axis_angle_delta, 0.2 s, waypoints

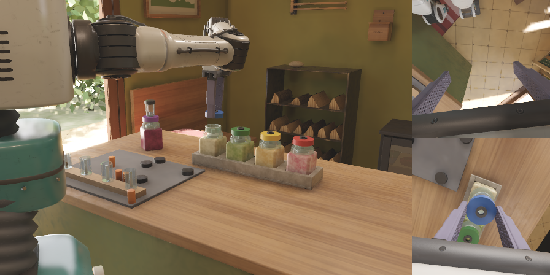R 474 -598 173, 3 4 -100, 75 -66 0, 57. L 316 198 289, 0 0 -100, 0 100 0, 128. Base. Camera -701 -144 439, 91 -33 -27, -34 -94 0

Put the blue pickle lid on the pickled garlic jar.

right position: 0.0 -0.1 -1.8; rotation: 0.73 -0.68 -0.01 5.8; gripper: 5.1
left position: 0.0 0.0 0.0
base: 0.0 0.0 0.0
